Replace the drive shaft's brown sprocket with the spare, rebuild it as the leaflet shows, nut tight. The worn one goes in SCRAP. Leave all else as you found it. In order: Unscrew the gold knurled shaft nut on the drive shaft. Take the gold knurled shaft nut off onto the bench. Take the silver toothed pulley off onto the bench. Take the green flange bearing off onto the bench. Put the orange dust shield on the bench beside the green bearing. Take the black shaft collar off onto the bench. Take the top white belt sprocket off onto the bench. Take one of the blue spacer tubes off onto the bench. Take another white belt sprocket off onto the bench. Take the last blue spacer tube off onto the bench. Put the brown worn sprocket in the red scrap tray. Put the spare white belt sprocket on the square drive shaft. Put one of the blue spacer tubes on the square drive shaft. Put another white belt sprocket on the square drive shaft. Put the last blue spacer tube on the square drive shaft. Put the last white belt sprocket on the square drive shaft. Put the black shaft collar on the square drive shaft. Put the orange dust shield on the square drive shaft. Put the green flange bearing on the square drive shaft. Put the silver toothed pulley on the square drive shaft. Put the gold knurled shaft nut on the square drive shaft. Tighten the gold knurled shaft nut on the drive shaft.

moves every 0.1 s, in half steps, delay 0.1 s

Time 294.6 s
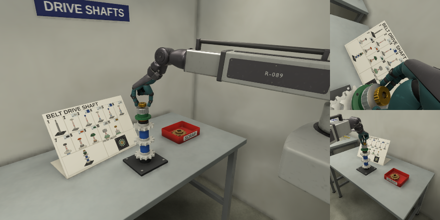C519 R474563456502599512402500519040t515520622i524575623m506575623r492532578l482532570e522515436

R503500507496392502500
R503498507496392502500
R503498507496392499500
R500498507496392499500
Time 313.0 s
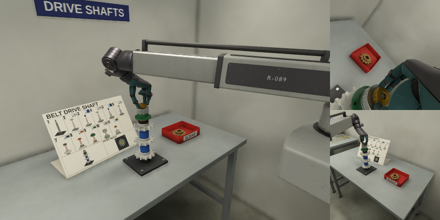C519 R473564456509599493571498570028t515526621i524569623m506570623r492528564l483530556e475516430

Rt503515496i498489498m499491498
Rt502512497i499491499m499493498
R500498500500498500500t500504499i500497499m500498499r500500499
Rt499500500i500500499m501501500r500501500l500501500
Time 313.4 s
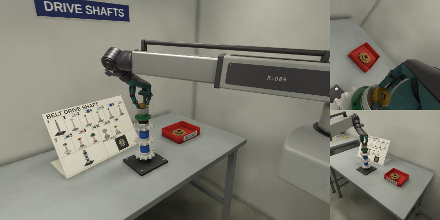C519 R473563456510599493572498569029t516526621i524569623m506570623r492528564l483530556e474516430

Rt500499500i500501500r499500500l499500500
R500498503500498500500m500501500r500500499l500499500
Rt500499500i499500500r500499500l500499500
R502498501500494500500t500496500i500502500m500503500l501500500
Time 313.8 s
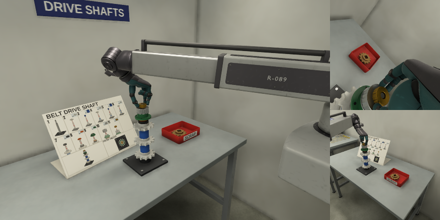C519 R473563456510599493571498570032t516525622i524572623m507572623r492529565l483531556e474516430

R502500501500480500500i500503500
R502500501499460502500
R503500500499430502500t499498500r500500503l500500502
R504500498500408503500r499502506l500500508
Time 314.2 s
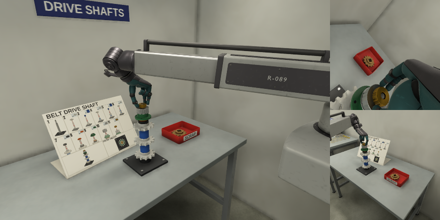C519 R473563456511599495554498584039t516521622i524574623m507575623r492528565l483530556e481515425

R504500498501398506500r499502507
R503498500498396506500r499501505l499502510
R504498501498396506500m499500500r500501503
R504500501498396506500r500501503
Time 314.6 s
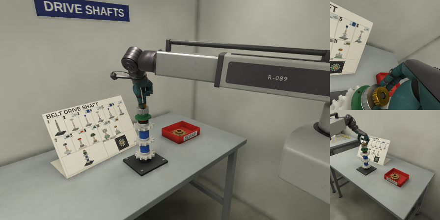C519 R473563456510600501492500600040t515520622i524575623m507575623r492530573l483530564e498515420

R506500502495396507500r500501503l500501504
R505498503494396505500r500501503
R504498505494396505500
R504500505494396505500
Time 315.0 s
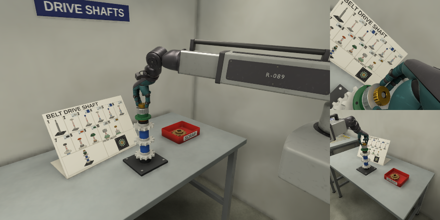C519 R474564455505600504425501566040t515520622i524575623m506575623r492531577l482532569e517515427

R503500507493396503500
R503498507492400501500l500500501
R501498506492418501500
R501498506492438501500
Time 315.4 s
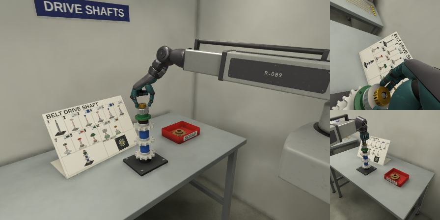C519 R474563456501600503400501497040t515520622i524575623m506575623r492531578l482532570e522515445

R501498506494466501500
hold
R502498501
hold
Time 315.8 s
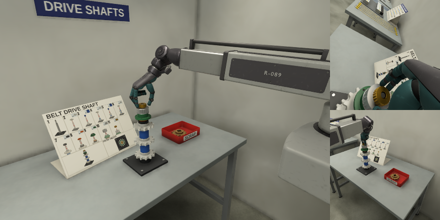C519 R474563456500600501405500469040t515520622i524575623m506575623r492531578l482532570e519515454

Rt500501501i500496500m500497500
Rt500504501i500493500m500494500
Ri500493500
Rt500505500i499498500m500494500
Rt500505499m500500499
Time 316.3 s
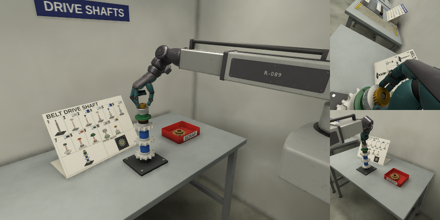C519 R474563456500600500405500469033t515523622i524571623m506572624r492531578l482532570e519515454

Rt500506499
Rt501515495i499487497m500489496r500499498l501500499
Rt503530488i498478495m500480493r500499496l502499497
R500500503500502500500t505540479i497471491m499473489l502499496
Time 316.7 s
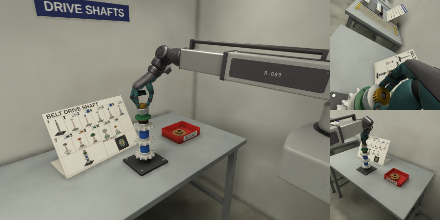C519 R474563456500600500405500469029t515527622i524570623m506571623r492531577l482532570e519515454

R500500503500520500500i496473492m499475490r500499496l502499496
R503500502500542500500r500499496l502499496
R503500502500562500500t505540478i495476492m500477490r500499496l501499496
R500500503501574498500t504536482i496477493m500478491r500499496l501499496
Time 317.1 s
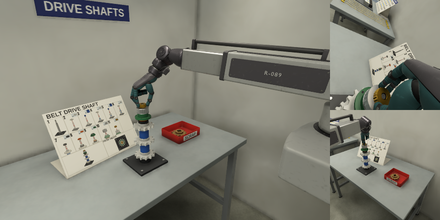C519 R474563456500600500401500490026t516528622i524568623m505570623r492530573l483530564e521515450

R500500503503578500500t504539479i496474492m500476489r500499496l501500497
R500500503502580501500r500499496l501500497
R503500502502580501500r500499496
R503500502503576500500r500499496l500501498
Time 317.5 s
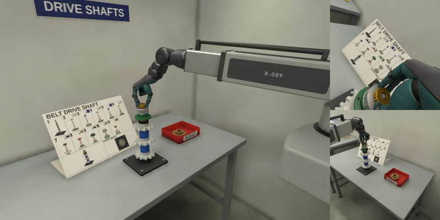C519 R473563456500600499411500546026t516528622i525568623m506570623r492529569l484530560e522515436

R500500503501568498500
R502500501501558498500r499500497l500501499
R503500502501554498500
R503500502501552498500
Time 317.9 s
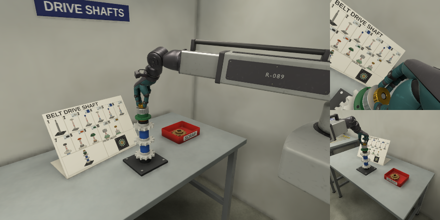C519 R473563456500600500442500581026t515528622i525568623m506570623r492528566l483531558e516515426

R503500502501552498500i495475492m499475489r500501498l501500499
R505500503500552500500
R506498502500552500500
R508500503500554497500t511539479r500500498
